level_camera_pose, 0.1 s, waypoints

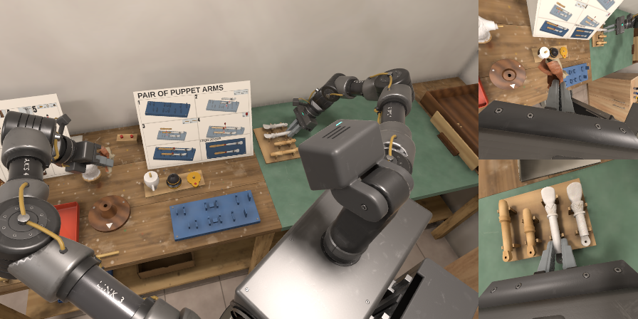R 264 1017 921, -52 84 -14, -25 0 97, 14. L -327 736 532, 47 81 34, 88 -44 -16, 2. Base. Camera 1047, 4 80 60, 100 -5 0
R566754480448584486475500597014 L418684383547581534588456484002 B500500500

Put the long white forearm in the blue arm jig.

R566754480449585486474501597026 L418684383547581534588456485000
